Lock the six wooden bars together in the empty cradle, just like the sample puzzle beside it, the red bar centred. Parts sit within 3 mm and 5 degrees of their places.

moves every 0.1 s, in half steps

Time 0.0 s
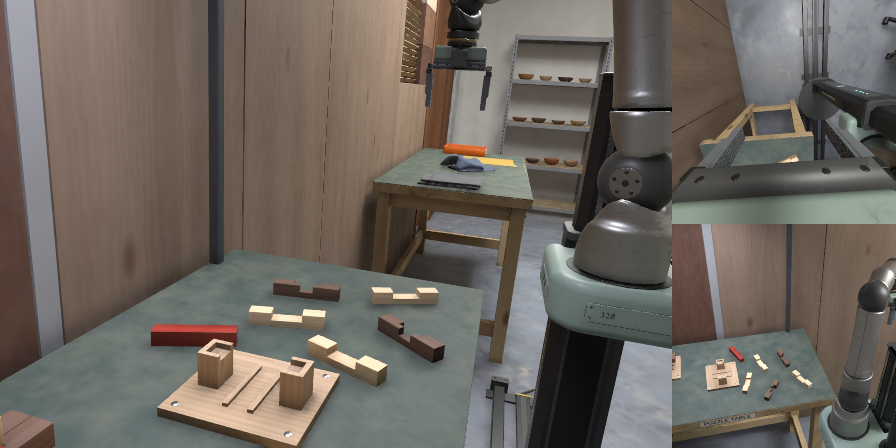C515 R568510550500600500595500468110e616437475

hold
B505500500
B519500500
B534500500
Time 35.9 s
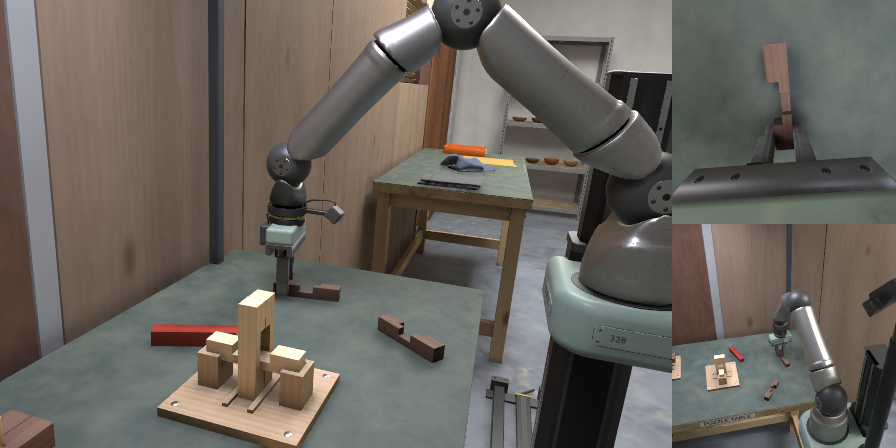C515 R482593471500600500485500401022e545472453

R498482496500504500500
R493464488500510500500
R486448465500524500500
R477438439500538500500
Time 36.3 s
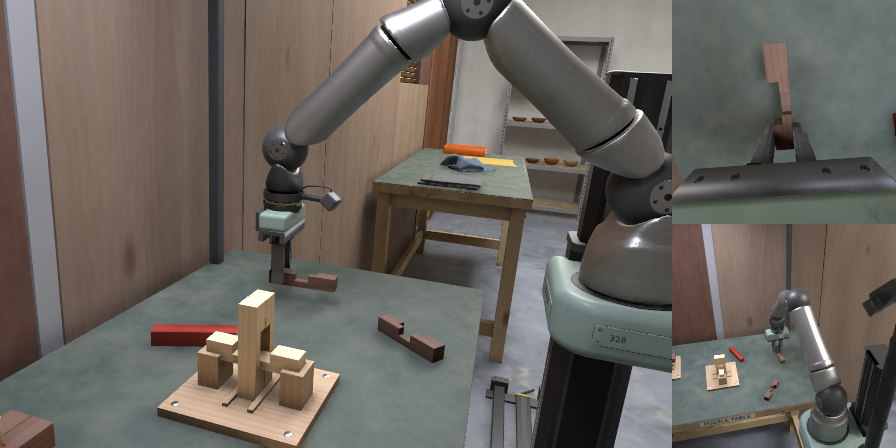C515 R479584465500600500471500404022e547469449

R472436423502550500500
R470440419500560500500
R472446417500566500500
R474448417500570500500
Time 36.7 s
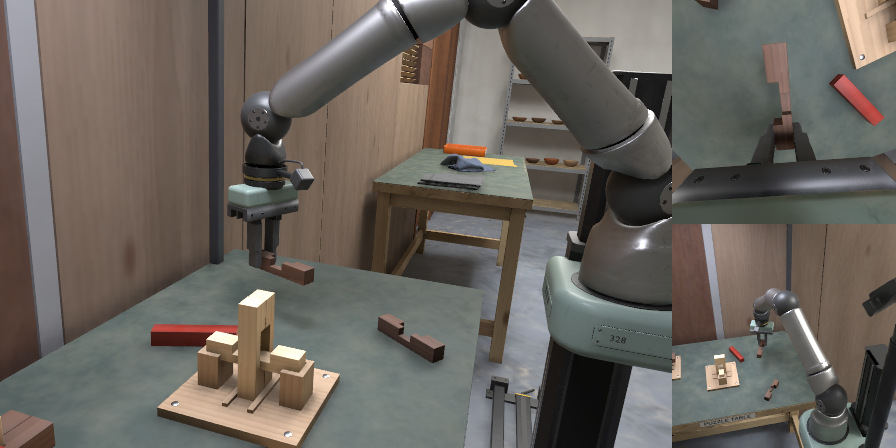C515 R473571447500600500431500427022e550466435

R476452415500570500500
R480454415498570500500e508500452
R482456413498572500500e508502454
R486458413500572500500
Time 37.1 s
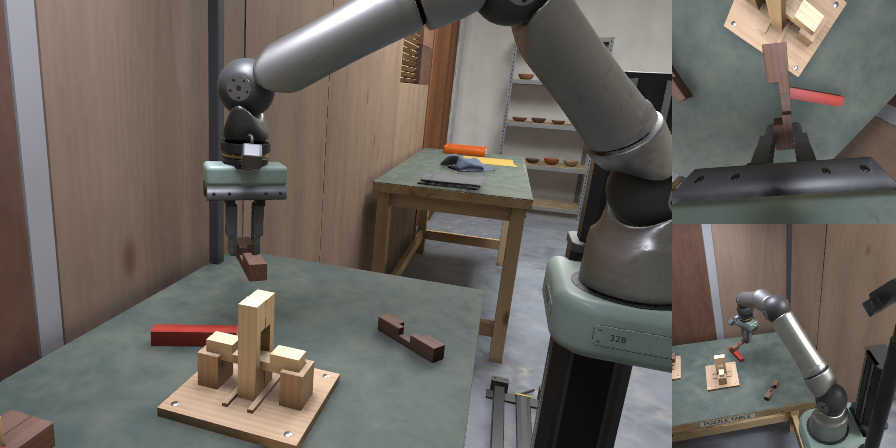C515 R469561428500600500404500474022e552466423

R492464406500568500500
R499468404500564500500
R515478405500556500500
R530492414500548500500
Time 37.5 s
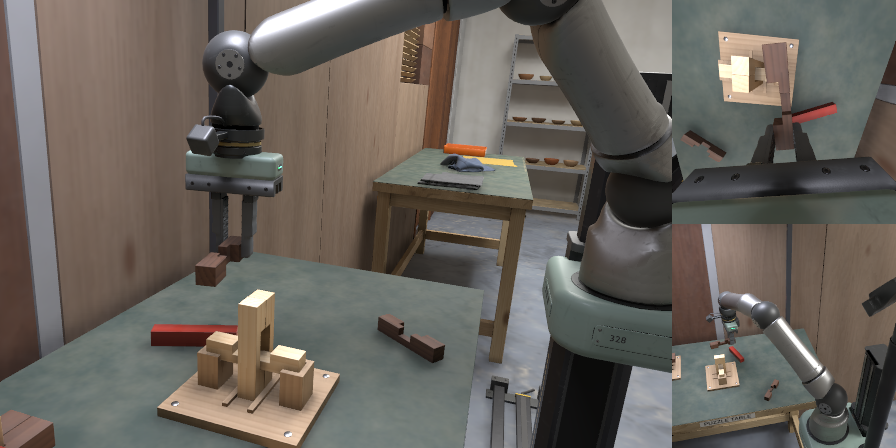C515 R470555407500600500402500519022e555467411

R535502442498534500500
R531510471498518500500
R520508491500508500500
hold
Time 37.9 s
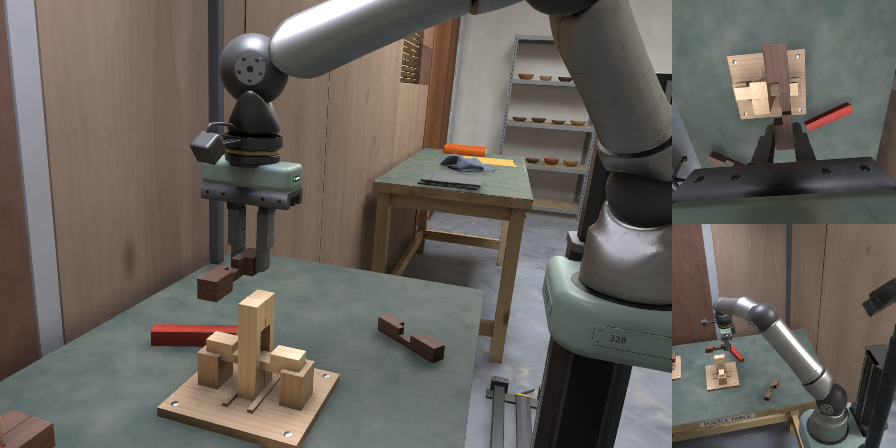C515 R476556401500600500405500532022e560465406

R500500500
hold
R502502500
R512508495
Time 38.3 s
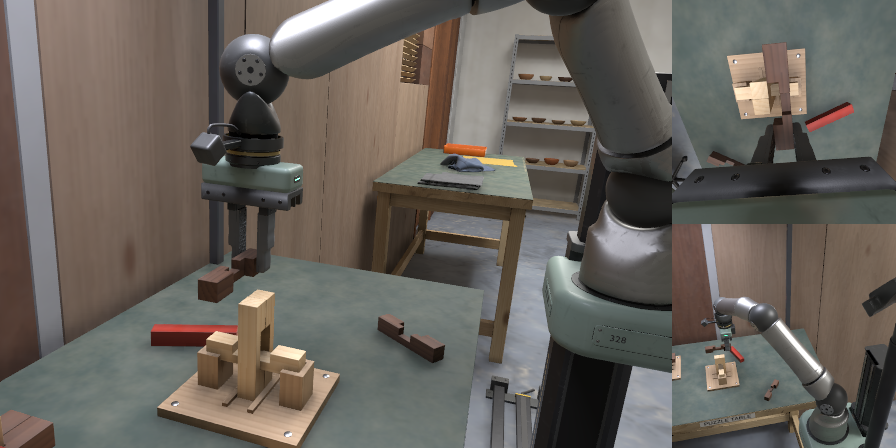C515 R476557401500600500405500532022e560465406

R520512493500502498500
R518514493
R508518498500500500500
R502526498
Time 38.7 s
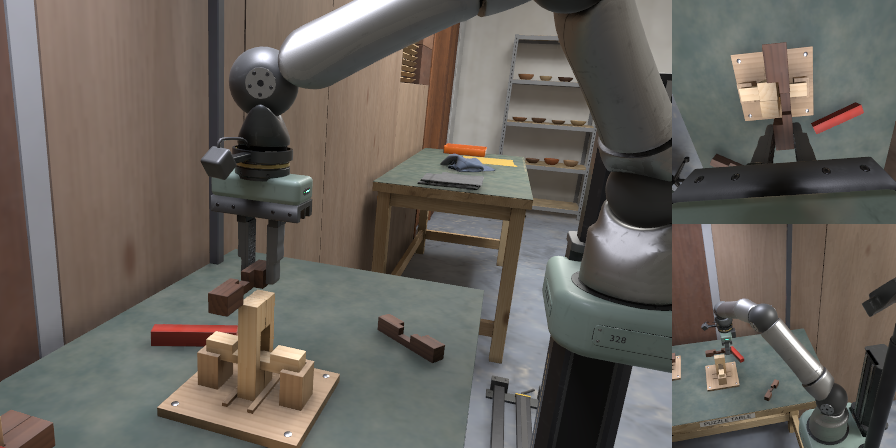C515 R479560400500600500405500532022e562464405

R502534500
R502544500
R502550500
R500546500
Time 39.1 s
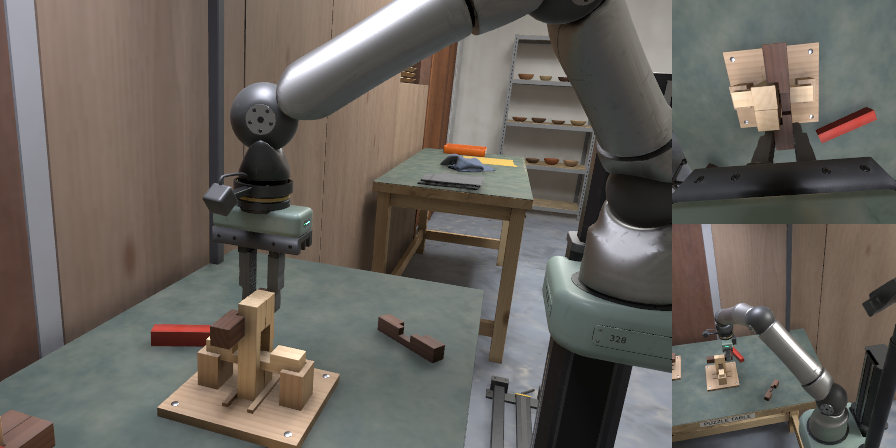C515 R480570400501600500405500532022e559467404

R502534500
R502524500
R502520498
R500520498
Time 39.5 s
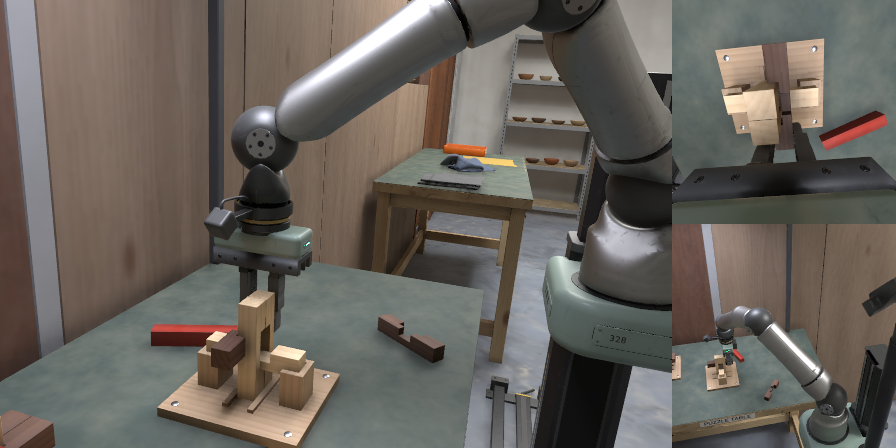C515 R480576400500600500405500532022e557470403

R500518500
R500512500
R500504500
hold
hold
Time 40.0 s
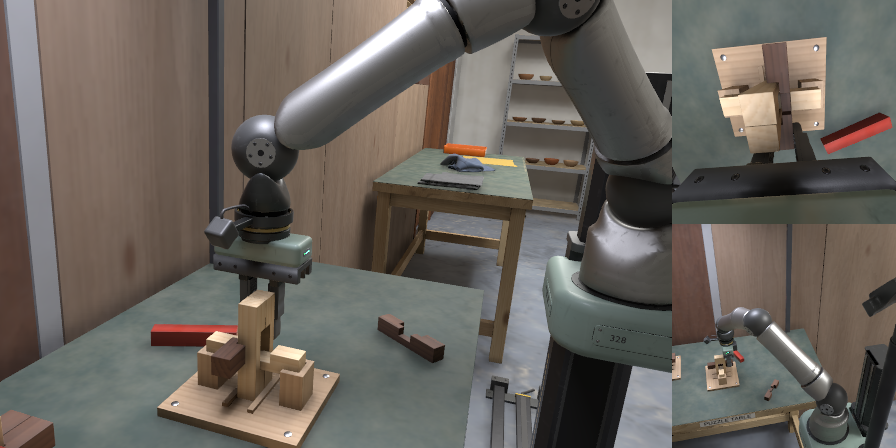C515 R480578400500600500405500532022e556471402

R500500500500500500540
hold
hold
hold
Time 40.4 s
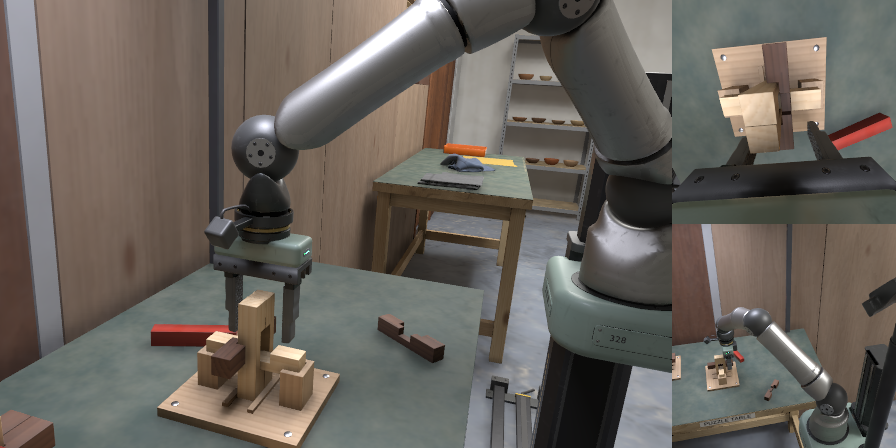C515 R480578400500600500405500532062e556471402

R500490500
R500474500
R510458508500504500500
R531450523500512500500
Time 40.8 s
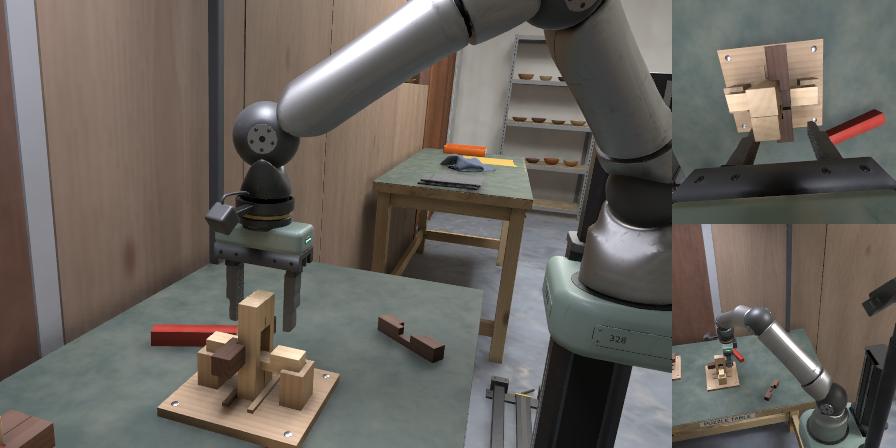C515 R481573400500600500406500533062e559468403

R556464543500520500500
R575490558500528500500
R585512566500534498500
R587524566500536498500
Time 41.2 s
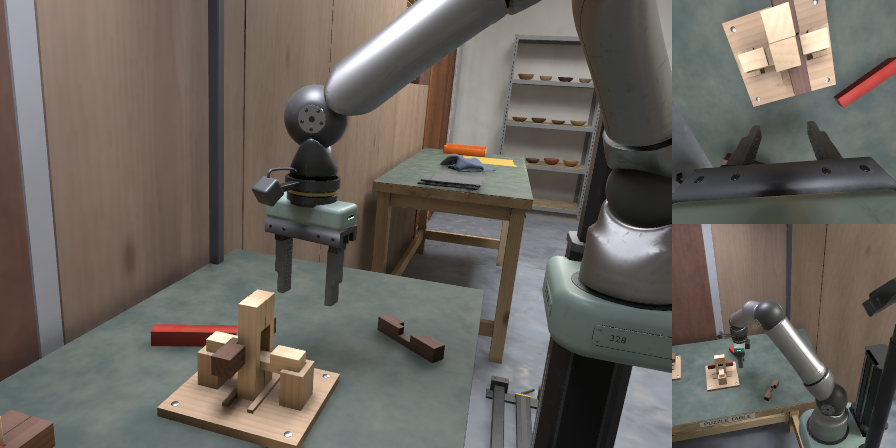C515 R496569412500600500414500552062e569457407

R585532564500538500500
R585538564502538500500e523476523
R581540562502534500500
R577542558500530500500
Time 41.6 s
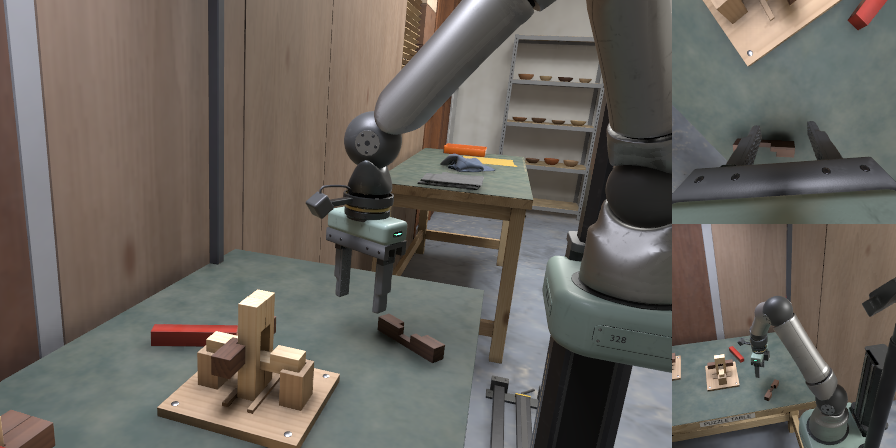C515 R515577426500600500432500573062e574452412

R562538547500522498500
R542530532500514498500
R523520517
hold
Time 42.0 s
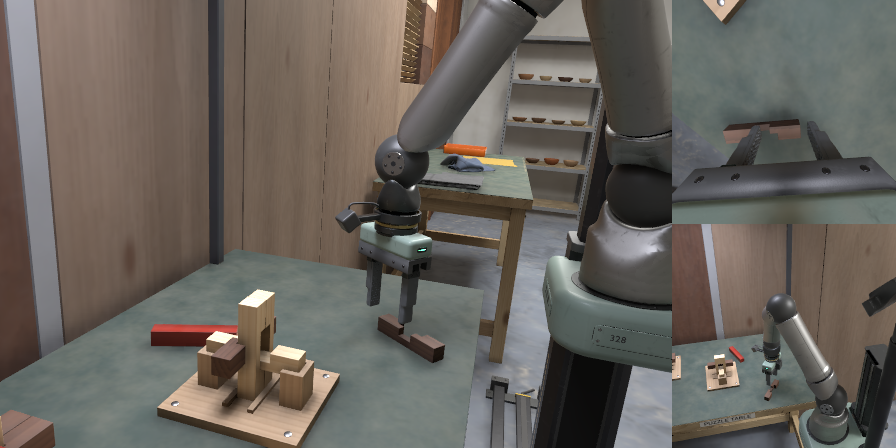C515 R525584434500600500441500581062e574451416

hold
hold
R500512500
R500524500
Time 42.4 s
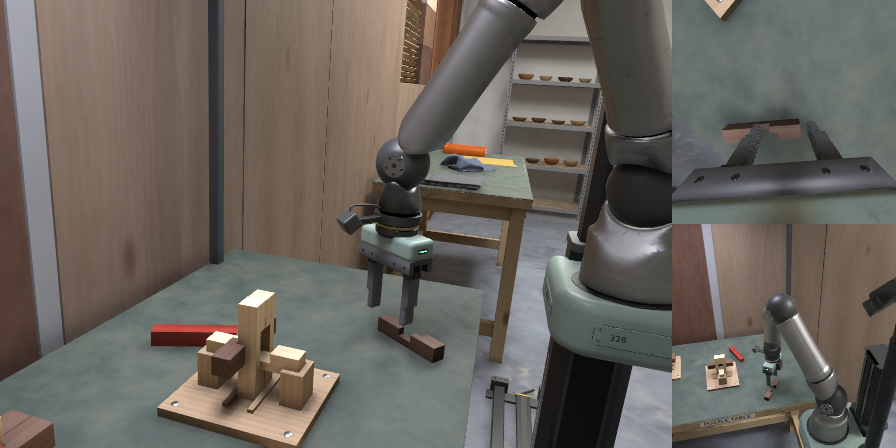C515 R525585434500600500441500581062e573452416

R500528502
R500526500
R500516500
hold
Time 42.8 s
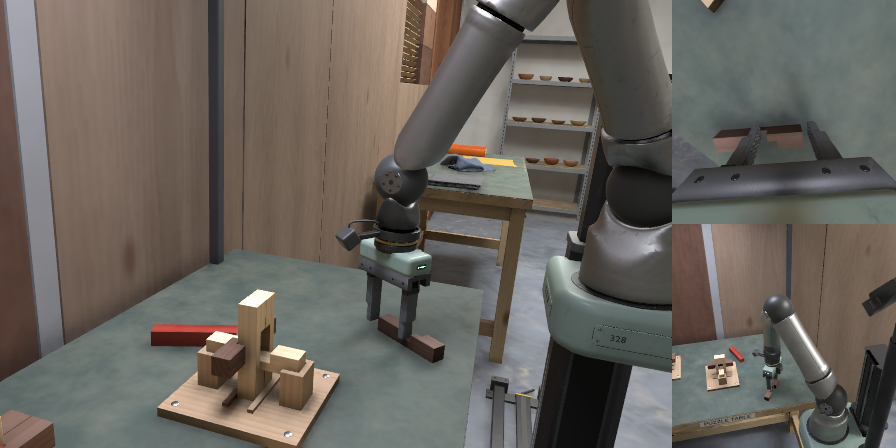C515 R525590434501600500441501581062e568455415

hold
hold
R500500500500500500460
R500500500502500500460
